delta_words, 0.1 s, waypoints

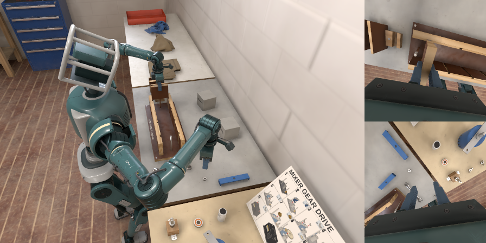R 103 772 596, 1 100 0, -20 0 -98, 42. L -139 857 1249, 1 100 1, 23 1 -97, 17. Base. Camera 1065, 0 68 74, 100 -1 0

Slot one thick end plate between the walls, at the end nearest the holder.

R right 0 tipaway 0 L right 1 down 10 cw 1 close 17 B500500500
